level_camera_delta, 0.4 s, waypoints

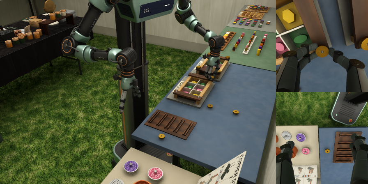R -65 689 970, 0 100 0, 48 0 88, 126, tips 0 -75 146, 12 74 147, -12 74 147. L 446 808 1392, 0 100 0, 81 0 59, 23, tips 0 23 145, 12 -18 147, -12 -16 147. Base. Camera 881, -2 55 84, 100 4 0

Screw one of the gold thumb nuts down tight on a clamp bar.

R501500500500500500500m500500500 L501501499500561500480t500470486i500524489m500524488
